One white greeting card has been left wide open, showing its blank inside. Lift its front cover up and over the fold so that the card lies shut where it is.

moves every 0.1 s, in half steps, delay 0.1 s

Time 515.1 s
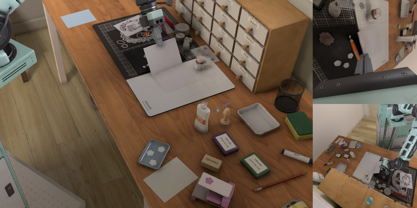C546 R505728549526586457544450425002e432620548

R515482474537500521500
R513484472537500521500
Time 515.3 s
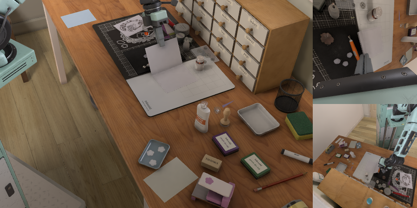C546 R507726547519593467547462420002e437615540

R515486472537500521500
R513490470539500521500
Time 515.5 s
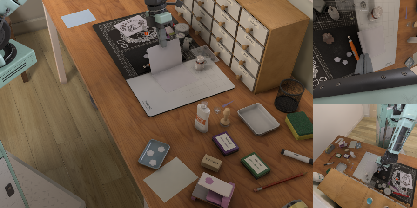C546 R508725545514596476549472417002e443611530

R515494470539500521500
R515494470539502521500
